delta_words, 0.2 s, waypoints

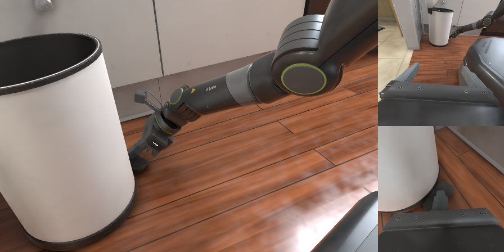R -178 456 548, -74 67 2, 2 0 100, 0. L -81 198 -246, -22 36 91, 97 -1 24, 110. Camera 488, -4 57 82, 100 7 0

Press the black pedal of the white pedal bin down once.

R right 5 down 9 near 2 tipright 1 open 1 L tipaway 0
